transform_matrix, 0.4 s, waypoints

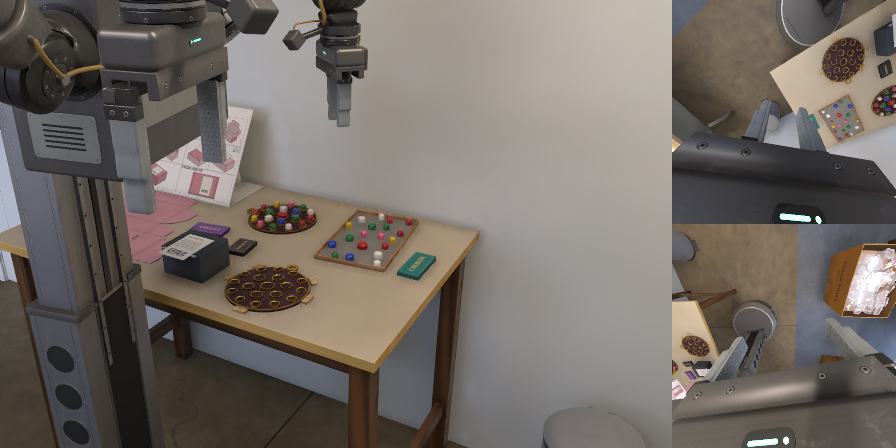R 414 -480 592, 0 0 -100, 0 -100 0, 110. L 373 107 480, 0 -1 -100, -59 81 0, 36. Base. Camera 687 -928 779, -27 87 -42, 96 30 0
right matrix: 1.000 0.000 0.000 0.414 0.000 -1.000 0.001 -0.480 0.000 -0.001 -1.000 0.592; gripper: 0.110
left matrix: -0.809 -0.588 0.001 0.373 -0.588 0.809 -0.005 0.107 0.002 -0.005 -1.000 0.480; gripper: 0.036
base: 0.000 0.000 0.000

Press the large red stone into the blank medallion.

right matrix: 1.000 -0.001 0.001 0.414 -0.001 -1.000 0.000 -0.479 0.001 0.000 -1.000 0.592
left matrix: -0.590 -0.807 0.001 0.379 -0.807 0.590 0.001 0.173 -0.002 0.000 -1.000 0.408
